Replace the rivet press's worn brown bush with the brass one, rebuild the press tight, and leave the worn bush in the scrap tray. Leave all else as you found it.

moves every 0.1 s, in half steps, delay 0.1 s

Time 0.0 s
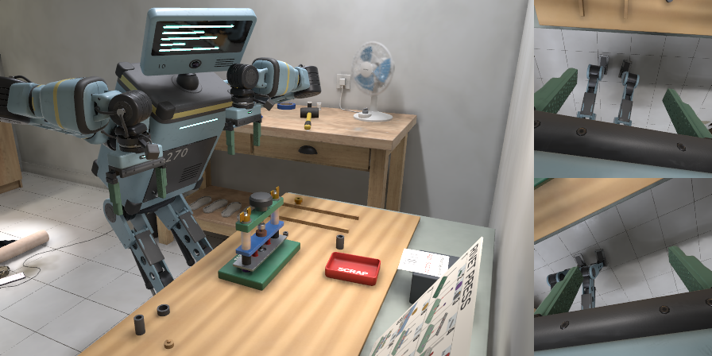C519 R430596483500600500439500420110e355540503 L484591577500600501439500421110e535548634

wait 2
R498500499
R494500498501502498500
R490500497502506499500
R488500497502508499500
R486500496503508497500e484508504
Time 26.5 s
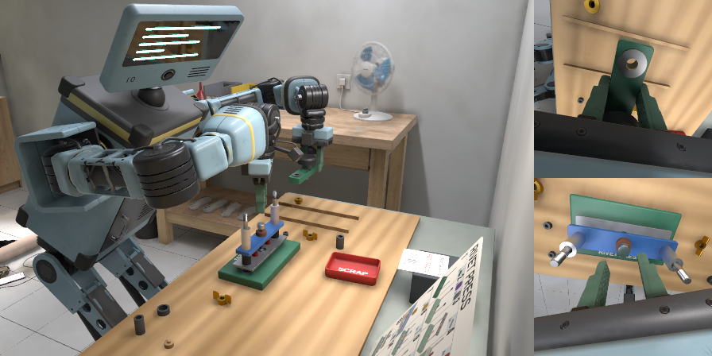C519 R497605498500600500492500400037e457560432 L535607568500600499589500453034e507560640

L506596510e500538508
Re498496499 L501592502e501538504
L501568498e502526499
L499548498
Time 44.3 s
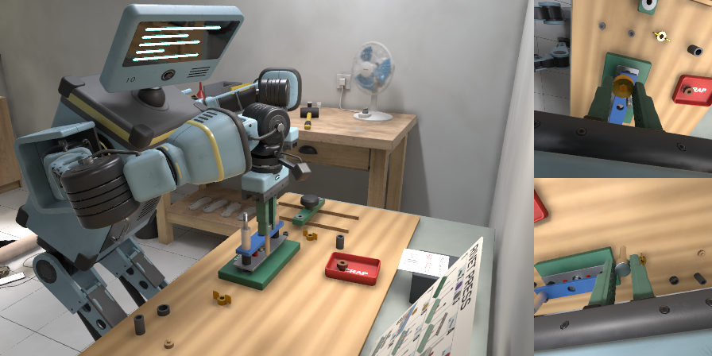C519 R498597451501600500455500411019e434560412 L505594523500600501589500454026e512546600

R465484474 L469480401e475486400
R483492487 L475510415
L483546440
R500500500 L491574464
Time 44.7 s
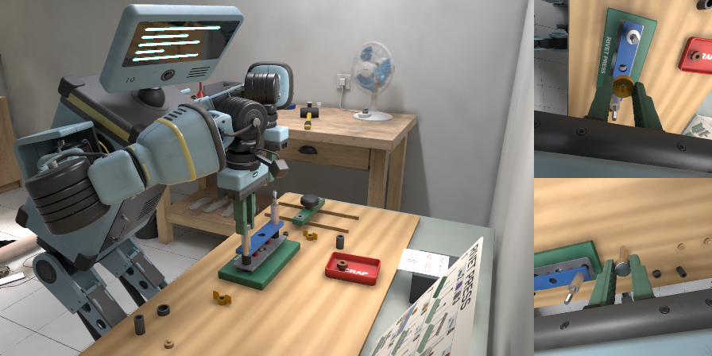C519 R490594445500600500455500411019e425560408 L498590501500600501589500454026e507543578

L498588485
L501578496
L500552500
L499528502
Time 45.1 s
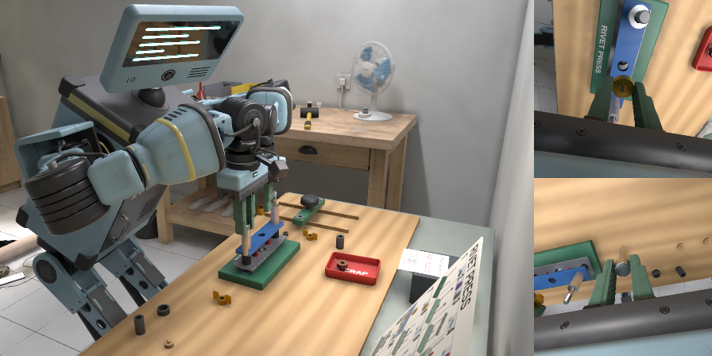C519 R490594445500600500455500411019e425560408 L497607496500600500589500454026e508552573

hold
L500502500
hold
hold
L500510500
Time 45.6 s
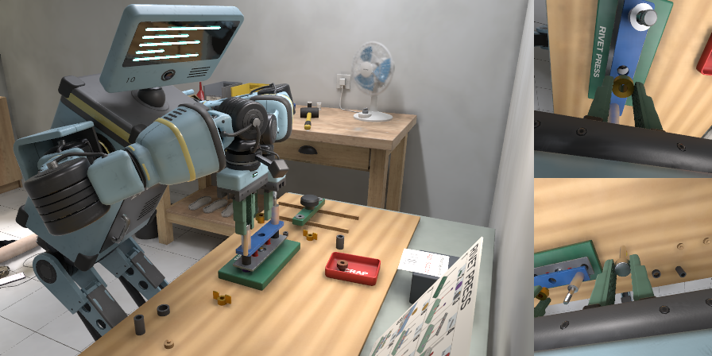C519 R490594445500600500455500411019e425560408 L496611497500600500589500454026e509554573

L500522500
L500532500
L500534500
L500528500
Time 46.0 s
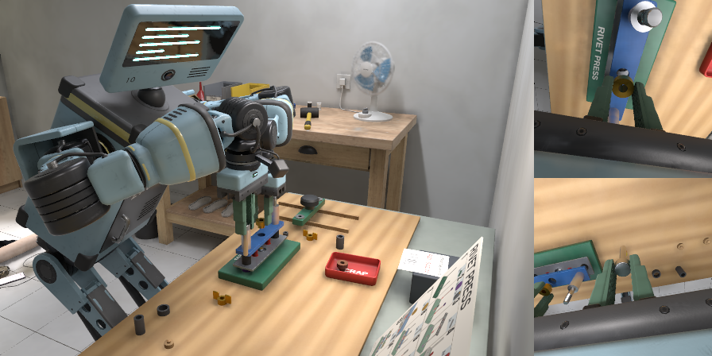C519 R490594445500600500455500411019e425560408 L497615497500600500589500454026e509556573

L500518500
L500514500
L500512500
L500518500
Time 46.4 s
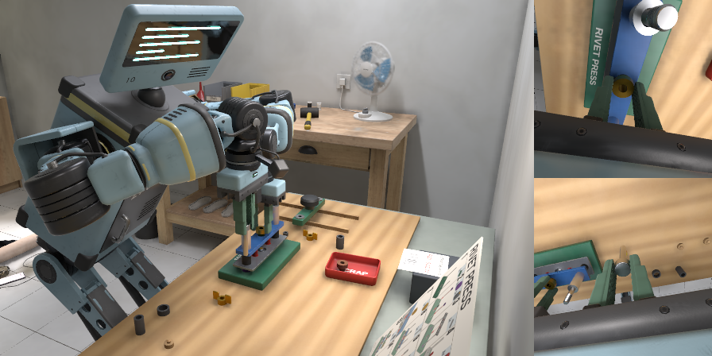C519 R490594445500600500455500411019e425560408 L496620497500600500589500454026e509559573

L500524500
L500526500e499506496
L500530500
L500530500
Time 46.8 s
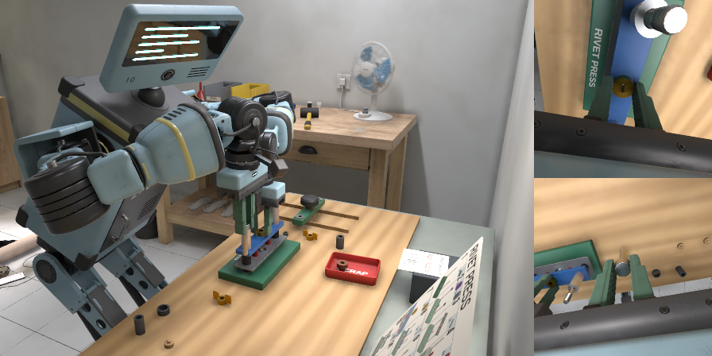C519 R490594445500600500455500411019e425560408 L496622497500600500589500454026e510559572

L500534500
L500532500
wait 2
L502522501
L502514501
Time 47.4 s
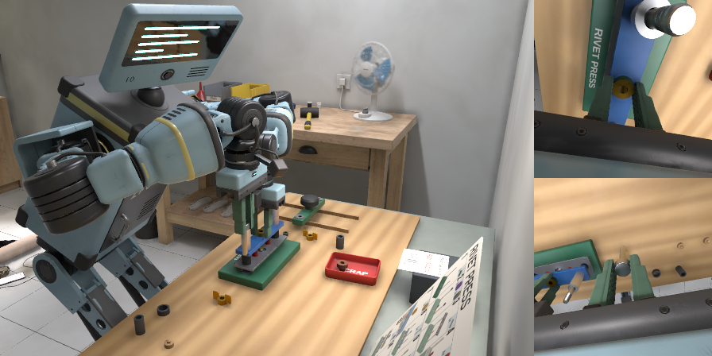C519 R489594445500600500455500411019e425560408 L496623497500600500589500454026e510559572

L502504501
L500496500
hold
hold
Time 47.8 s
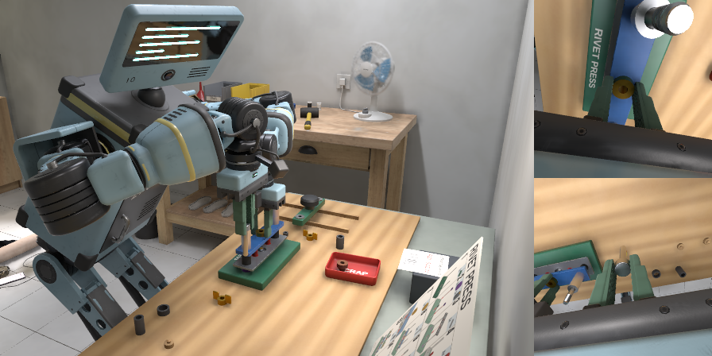C519 R490594445500600500455500411019e425560408 L496623497500600500589500454026e510559572

L500496500
hold
L500496500500500500514
L500498500
hold
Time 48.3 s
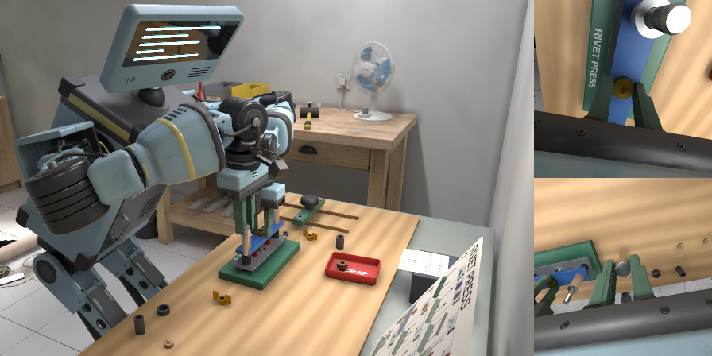C519 R490594445500600500455500411019e425560408 L496622497500600500589500454028e510559573

hold
L500498500
L500488500
L500474500
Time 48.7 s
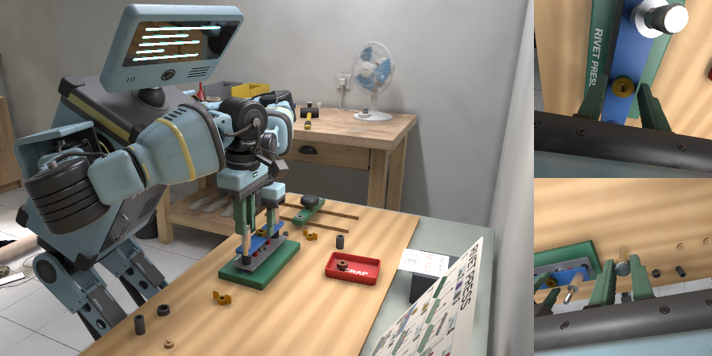C519 R490594445500600500455500411019e425560408 L496621497500600500589500454040e510559573

L500450500
R500498500 L499428502
R500492506 L502414507
R503486519 L508414517
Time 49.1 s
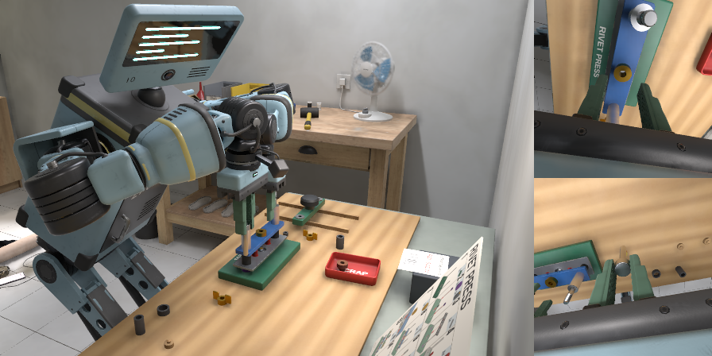C519 R490594445500600500455500411019e425560408 L497609497500600500589500454040e509554573

R507480543 L521434539
R509478567e539476525 L533462561
R512478588e547468533 L544490582
R514478601e551456543 L551508594
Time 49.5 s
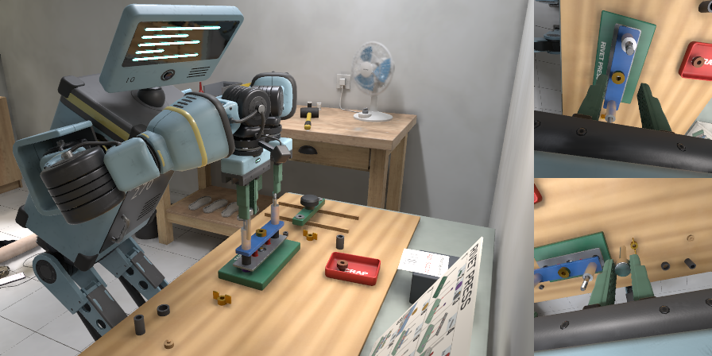C519 R491589456500600500455500411019e430556411 L502597507500600500589500454040e509547581

R515478607e554452552 L554520599e516512602
R513480607e557462557 L552522599e509512600
R513488605500500500500e559474559 L552522599
R513498599e555484558 L552522599
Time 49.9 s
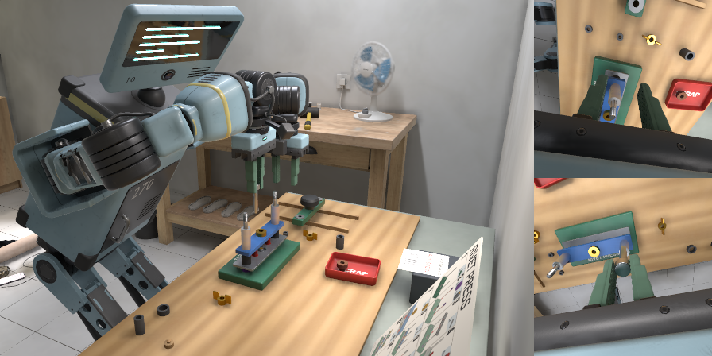C519 R495585480500600500455500411019e442547422 L514601528500600500589500454040e513550603

R511524584e545498547 L552524599
R508550562 L551528594
R505566535 L545532580
R502570515 L535536563502502501500
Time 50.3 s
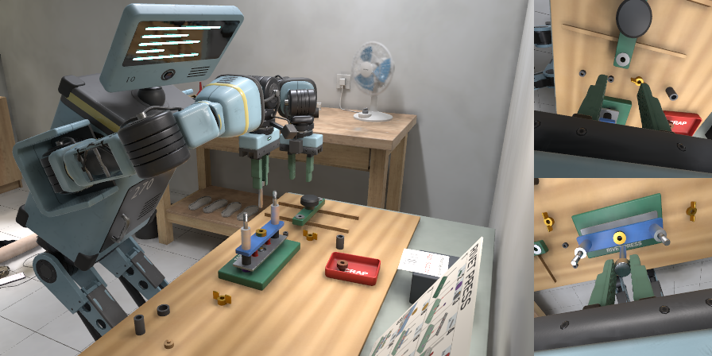C519 R497592496500600500455500411019e453547432 L526606550500600500589500454040e512555624

R501554504 L519534538
R500532500 L508526517
R500514500 L503514505
hold
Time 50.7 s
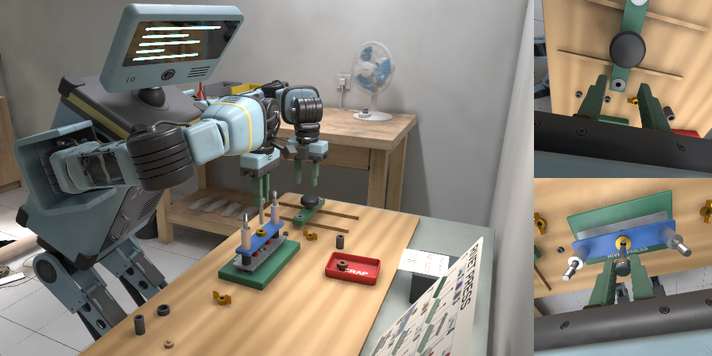C519 R497602497500600500455500411019e455553432 L530613557499600500588501453040e511560632

hold
hold
R500510500 L504502507501500498516
R498520499 L511506522
R498520499 L520514541
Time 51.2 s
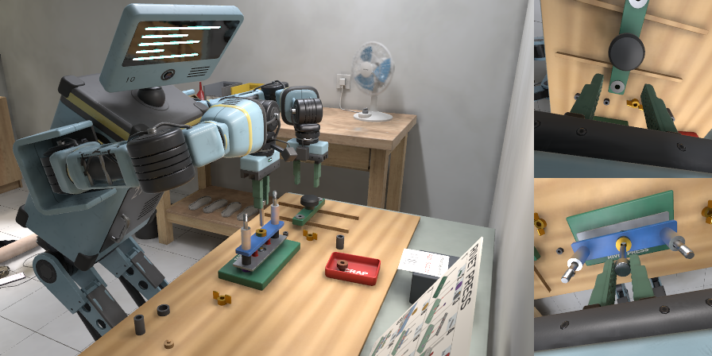C519 R497604498500600500455500411019e456553432 L530613558500600501588500453055e510560632

R500516500 L529520555
R500516500 L530532558498498499500
R500518500 L524544550
R500528500e502506501 L515556529e493518519
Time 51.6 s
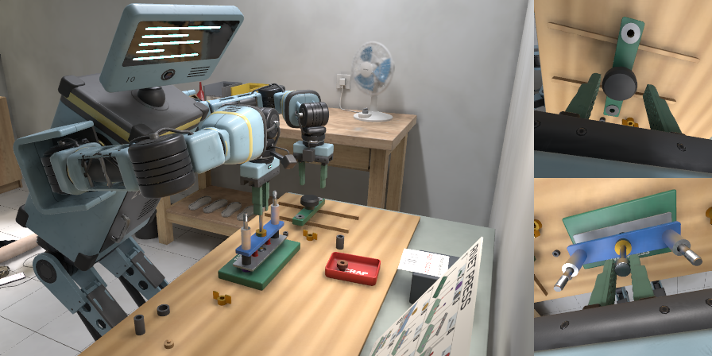C519 R497608498500600500455500411019e456556432 L536619569500600500588499453056e507564640

R500538500 L506566510
R501538498 L502568501
R499534498 L500562500
R500526500 L500546500
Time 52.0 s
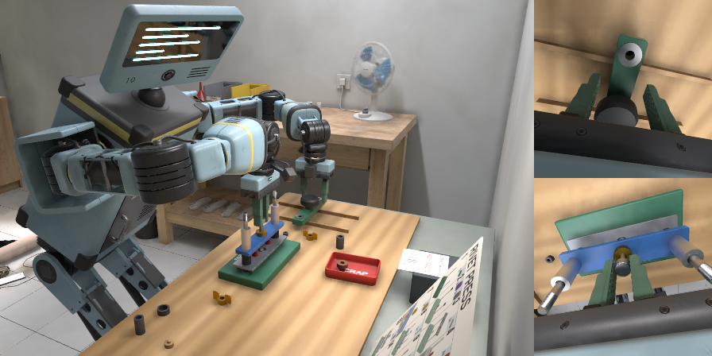C519 R497616497500600500455500411019e456559431 L537633572500600500588500453056e507569643

R500518500 L500530500
R500508500 L500514500
hold
hold
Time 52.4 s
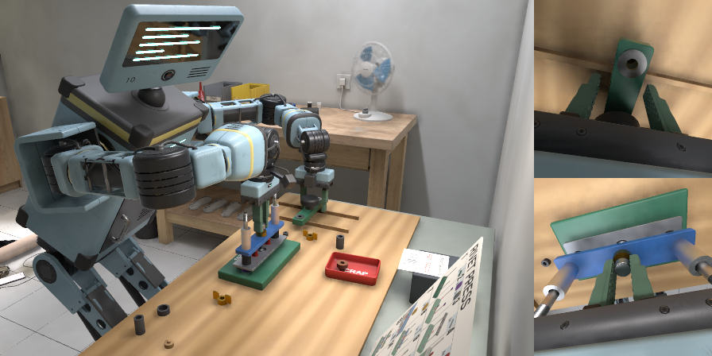C519 R497619497500600500455500411019e457561431 L537639572500600500588499453056e507572642

R500502500500500500517 L500500500500500500460
L500500500500500500460
L500500500500500500460
L500500500500500500466
R500498500 L500498500
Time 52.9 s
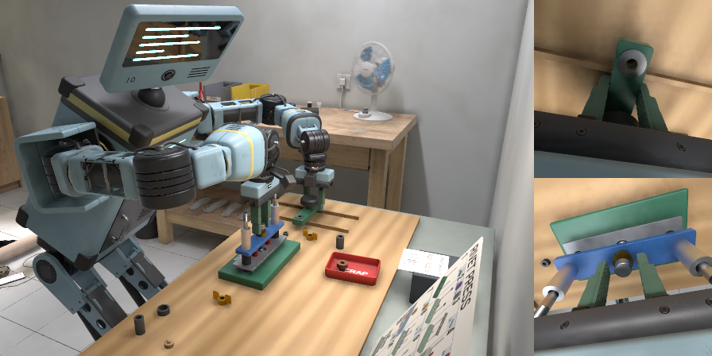C519 R497619497500600500455500411036e457561431 L537639572501600500588499453034e507572642

R500488500 L500486500
R500474500 L500470500
R498452499 L499446498
R498434499 L498424499e498468501
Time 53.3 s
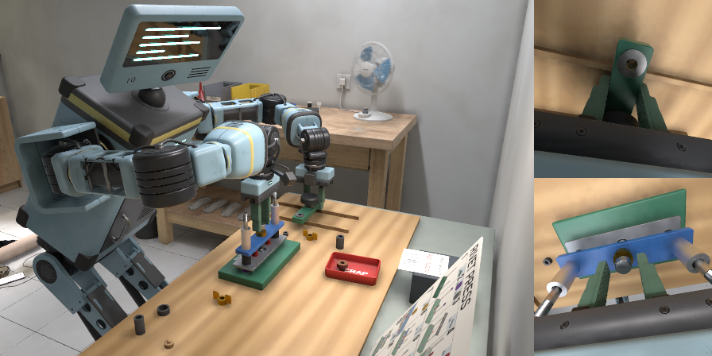C519 R497616497500600500455500411036e456560431 L538636572501600500588500453034e507571642

R495426495e489458501 L498404499e496456501
R490428485 L497392495e495452497
R480442459 L491392481
R468464434 L479404463
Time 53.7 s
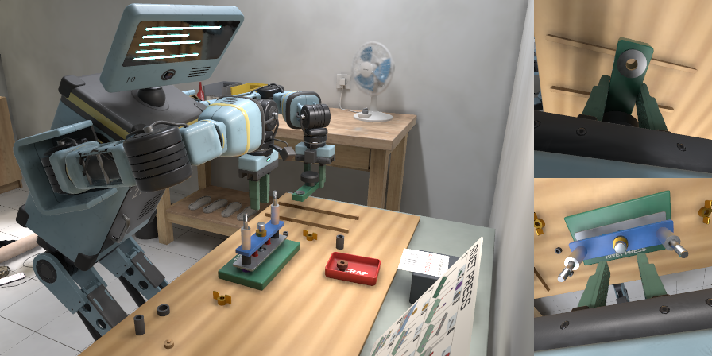C519 R496601496500600500455500411036e454551431 L537617572501600500588499453034e506562643

R459482414 L467422437
R452494407 L458444418
R452500402e418514437 L452464409e521472429
R453504405e414514444 L449478404e518472424
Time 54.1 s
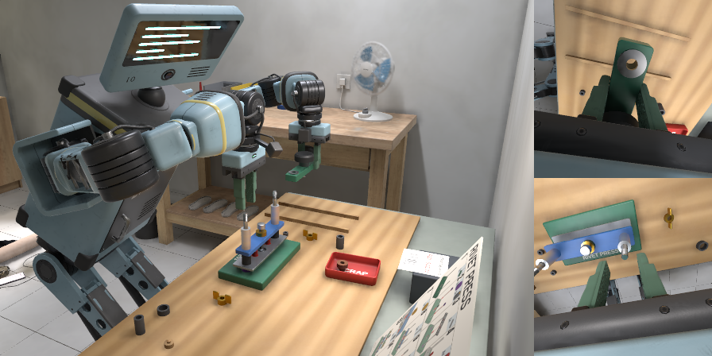C519 R487596479500600500455500411036e440552418 L531600559501600500588499453034e509555633

R458504416 L447482403e515476419
R465502431 L447482403e512480416
R476500452 L449482404498500501500e506478415
R485500471 L449484404e501480411
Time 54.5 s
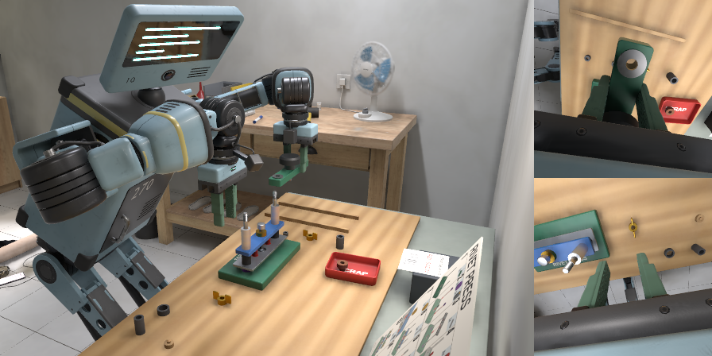C519 R478596460500600500455500411036e422556408 L519596538501600501589499454034e512549615

R493500488 L449484404e496482408
L449486404e490484406
R500500500 L453496411e486488413
L458508425
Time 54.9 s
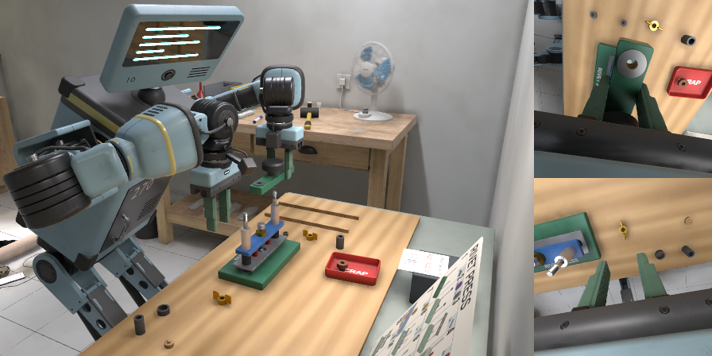C519 R476596456500600500455500411036e419557406 L507593517501600501589500454034e511545594

L474516452
L489520478
L497512495
L500502500
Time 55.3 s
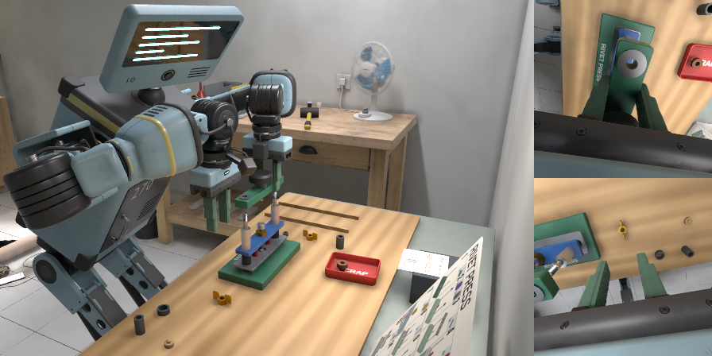C519 R476596456500600500455500411036e419557406 L501597505501600500589500454034e509546582

hold
hold
L500504500498500501500
L500512500
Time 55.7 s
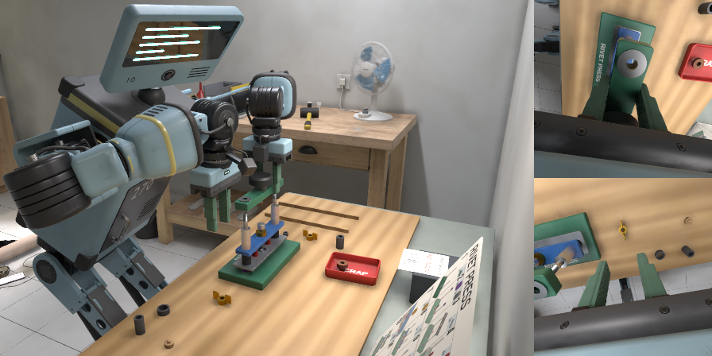C519 R476596456500600500455500411036e419557406 L501598505501600500589499454034e509546582

L500516500
L500514500
L500514500
L500514500
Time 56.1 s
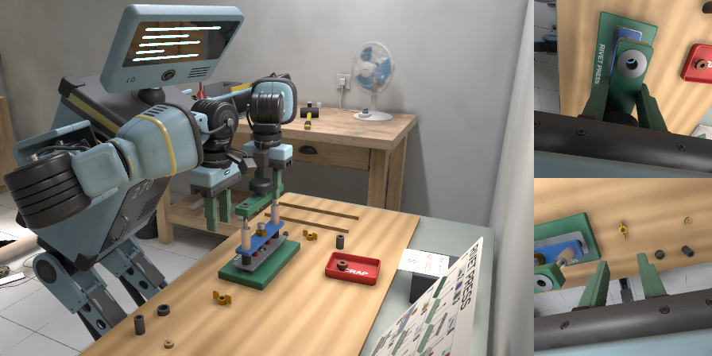C519 R476596456500600500455500411036e419557406 L501601505500600500589500454034e510548582

L500514500
L500512500
L500512500
L498514499
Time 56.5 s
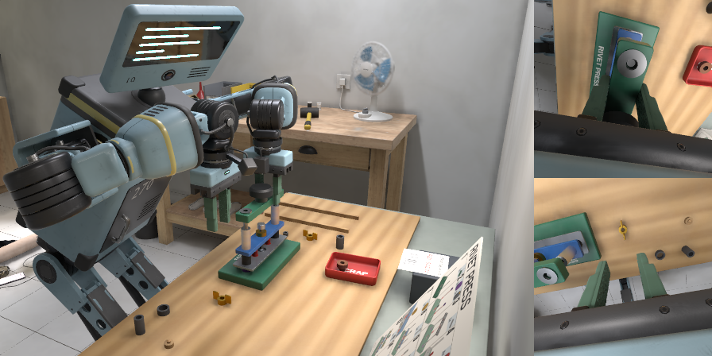C519 R476596456500600500455500411036e419557406 L501605505500600500589500454034e510550582

L498516499
L500518500
L500516500
L500510500
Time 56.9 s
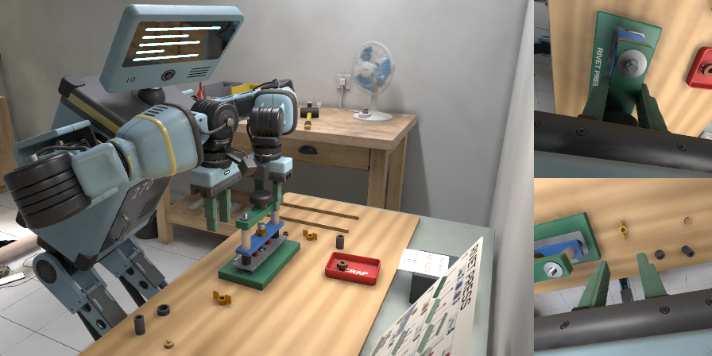C519 R476596456500600500455500411036e419557406 L501610505500600500589500454034e511552582

L500504500
hold
hold
L500498500
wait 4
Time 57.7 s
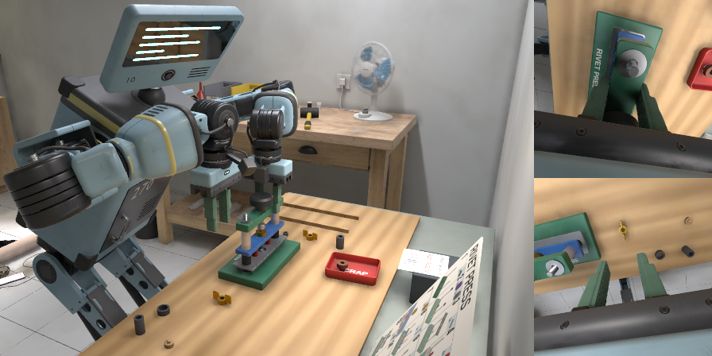C519 R476596456500600500455500411036e419557406 L501610505500600500589500454034e511553582

hold
hold
hold
L500500500500500500519
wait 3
L500498500
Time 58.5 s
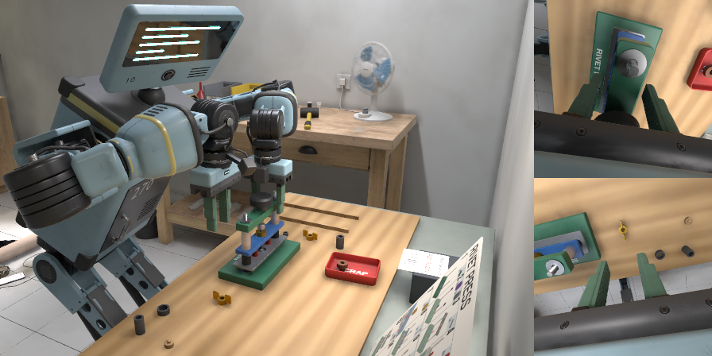C519 R476596456500600500455500411036e419557406 L501610505501600500589500454053e511553582

L500488500
L500474500
L500458500
L498448499500502500500
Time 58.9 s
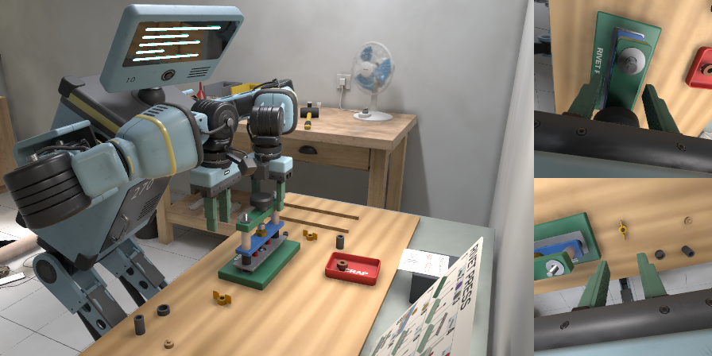C519 R476596456500600500455500411036e419557406 L501608505500600500589500454053e511552582

L498456499500506500500
L499466502500514500500
L501462502500532500500
L503456505500548500500
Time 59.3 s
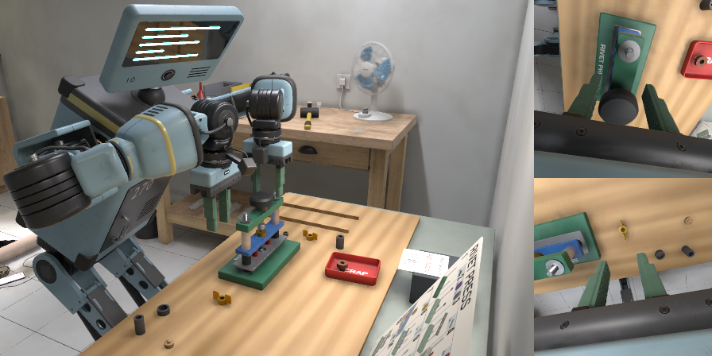C519 R476596456500600500455500411036e419557406 L501598505500600499586499449053e510547582

L508462517500558500500
L516476533502564501500
L524496548502566501500
L531508556500566500500e514514556
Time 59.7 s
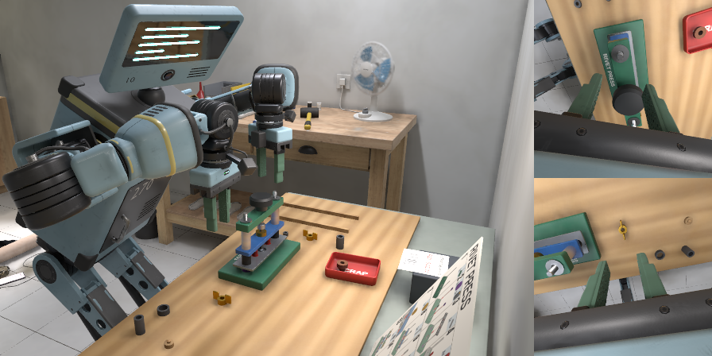C519 R476596456500600500455500411036e419557406 L503590509500600500557500418053e510547586

L532514560500566500500
L531514562502566499500
L531516562502566499500
L531516562500566500500
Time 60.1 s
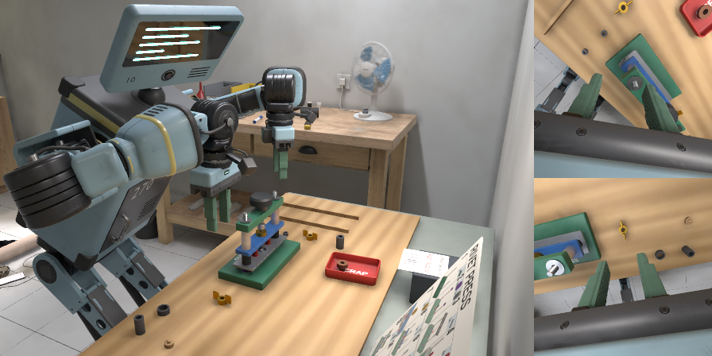C519 R476596456500600500455500411036e419557406 L510593522500600500510500401053e513551598

L530516560500562500500
L527514553502556501500
L519510536502540501500
L511506522502524501500
